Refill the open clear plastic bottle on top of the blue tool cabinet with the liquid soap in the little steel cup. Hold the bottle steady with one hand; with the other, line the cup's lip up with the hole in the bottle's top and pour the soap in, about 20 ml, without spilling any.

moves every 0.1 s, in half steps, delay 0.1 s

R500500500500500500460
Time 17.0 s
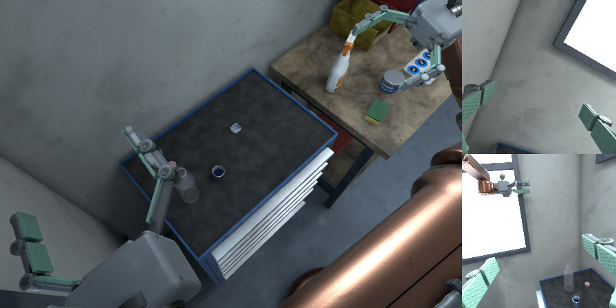C561 R570610365414507450450484585138e669676369 L455574288442507581579479558138e564544278

R496506499499500498460 L501510502
R487518497501502496460 L503524503498502501500
R468542497501504489460 L505554511496504501500
R447568496501506483460 L507586519492508500500
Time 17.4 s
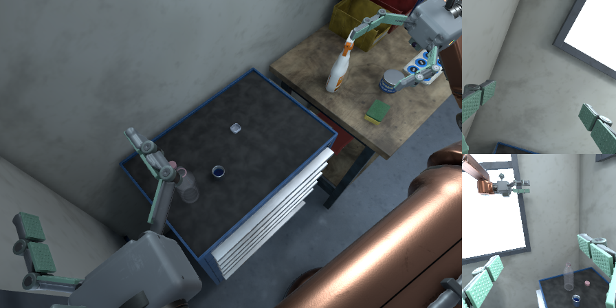C561 R570611365414508450450485585124e669676369 L455576288442507581579480558138e564544279

R428592495504510476460 L509616524490510501500
R418608496504512470464 L510636528488512501500
R411616494505514467500 L513648532488512501500
R411620494505514465500 L515650531488514501500
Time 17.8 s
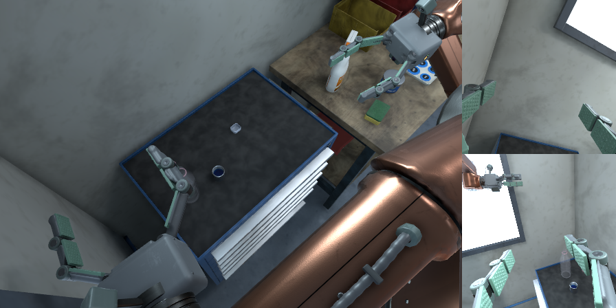C561 R559624365413519455452490587088e669676369 L456592292446511584582483555138e558549283

R411622494504516463500e473494508 L515652531486514502500
R411622494504518463500 L515652531486516502500
R409622494504520463500 L513652532486516502500
R409622494506520463500 L515654531485516500500
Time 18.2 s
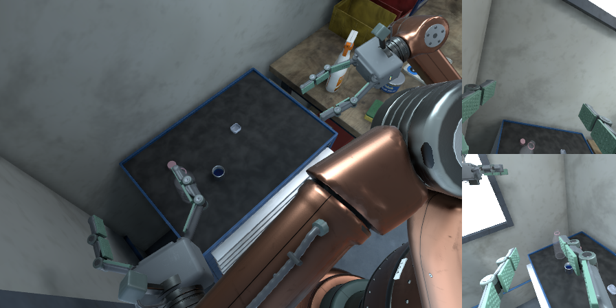C561 R546643364415536462458496591074e666675370 L459615297452516586586488550138e548560289

R409622494506520463500 L515652531485516500500
R409620494506522463500 L517652531486516502500
R410622496506522463500e427486506 L515652531486516502500
R411622494506524463500e419488502 L515652531486516502500
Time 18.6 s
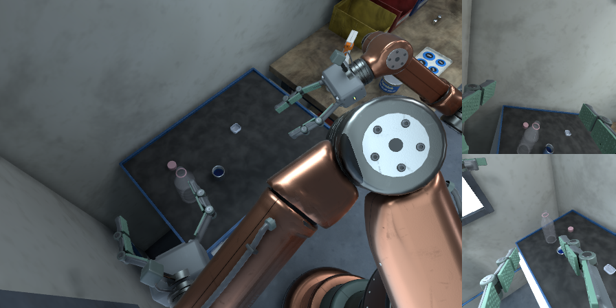C561 R533659363419551470466501594074e658673372 L460636301459522588589491544138e540573295

R412622496509524464500e413490495 L513654532486516502500
R413622493509524466500 L513652532486518502500
R413622495509524466500 L514652534488516501500
R416624497508524469500 L512652534488516501500
